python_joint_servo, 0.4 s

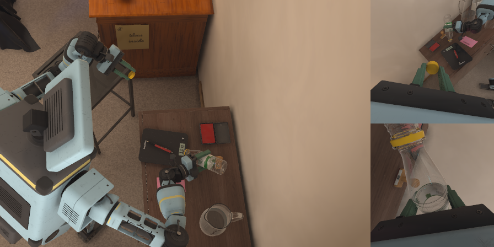R joints 88 79 -99 122 -27 -68 -6, 527 -462 124, 93 -35 -13, 29 44 85, 62. L joints 89 2 -23 104 -119 103 142, 518 -19 369, 31 -72 -62, -87 4 -48, 31. Torso joints 428. Camera -26 -599 1754, 35 18 -92, 63 -77 9
right.servo_j([1.534, 1.387, -1.729, 2.129, -0.470, -1.195, -0.098])
right.gripper.move(0.062)
left.servo_j([1.559, 0.034, -0.401, 1.812, -2.082, 1.800, 2.472])
left.gripper.move(0.031)
torso.move(0.428)

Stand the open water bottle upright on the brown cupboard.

right.servo_j([1.512, 1.393, -1.670, 2.138, -0.472, -1.315, 0.159])
right.gripper.move(0.060)
left.servo_j([1.526, 0.038, -0.416, 1.862, -2.125, 1.740, 2.438])
left.gripper.move(0.025)
